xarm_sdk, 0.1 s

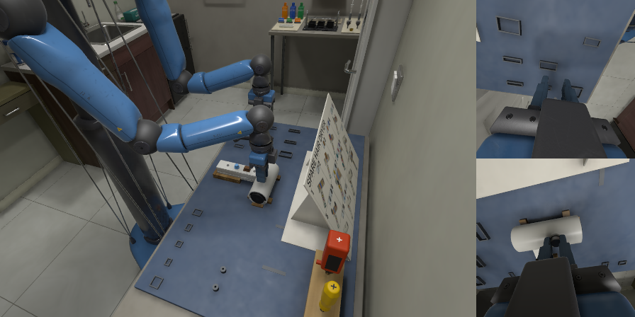R 512 -18 936, 1 0 -100, -2 -100 0, 18. L 423 274 953, 0 0 -100, -100 3 0, 30. Base. Camera 691 -586 1566, -31 67 -68, 93 35 -8
right.set_servo_cartesian([511.6, -17.6, 936.1, -179.9, -0.7, -1.2])
right.set_gripper_position(160)
left.set_servo_cartesian([422.9, 274.5, 953.4, -179.8, -0.1, -91.5])
left.set_gripper_position(268)
base.move(0.0, 0.0, 0.0)

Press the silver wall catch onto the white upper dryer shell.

right.set_servo_cartesian([509.8, -17.7, 923.8, -179.9, -0.6, -1.2])
right.set_gripper_position(81)
left.set_servo_cartesian([423.6, 274.5, 953.1, -179.9, -0.1, -91.5])
base.move(-0.1, 0.1, 0.0)
